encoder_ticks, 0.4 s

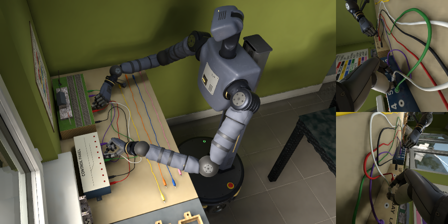R joints 20 39 -16 85 85 -43 -113, 645 -291 44, 82 -2 -57, 7 100 7, 5, tips 13 32 124, 16 61 126, 7 45 63, -11 43 56, -22 42 51. L joints 40 24 -50 82 56 -33 -80, 670 48 43, 82 -5 -57, 7 100 2, 6, tips 13 -32 124, 15 -61 125, 7 -45 63, -10 -42 56, -22 -42 51. Torso joints 683. Base. Camera 798 962 1413, -29 -59 -76, -92 38 5
2276,2490,1866,3011,3018,1563,760,5,13,32,124,16,61,126,7,45,63,-11,43,56,-22,42,51,2508,2326,1480,2983,2680,1670,1134,6,13,-32,124,15,-61,125,7,-45,63,-10,-42,56,-22,-42,51,683,0,0,2048

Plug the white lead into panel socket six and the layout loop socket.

2275,2490,1867,3012,3018,1564,760,0,15,38,124,16,54,125,6,44,75,-10,40,66,-21,39,59,2506,2325,1479,2984,2678,1671,1134,1,15,-39,124,15,-64,126,6,-44,74,-10,-40,66,-21,-39,60,683,0,0,2048
